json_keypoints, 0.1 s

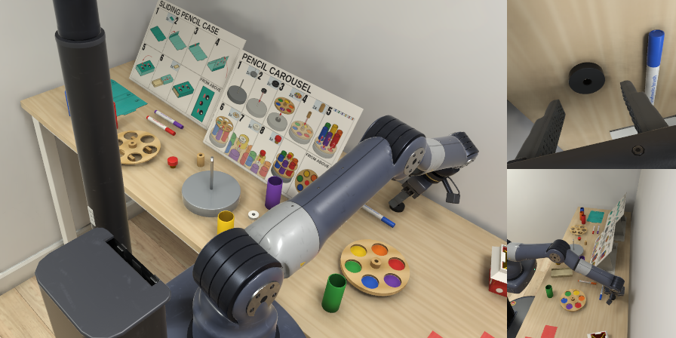R 713 20 42, -3 40 -91, -100 -3 1, 62. Base. Camera -310 -324 907, 59 50 -63, 69 -72 7
{"arm": {"points": [715.6, -28.5, 151.4, 753.4, 21.3, 41.1, 671.8, 18.4, 42.1]}, "base": [0.0, 0.0, 0.000]}

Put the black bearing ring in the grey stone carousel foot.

{"arm": {"points": [716.4, -29.7, 132.4, 754.4, 20.1, 22.2, 672.8, 17.3, 23.1]}, "base": [0.0, 0.1, 0.000]}
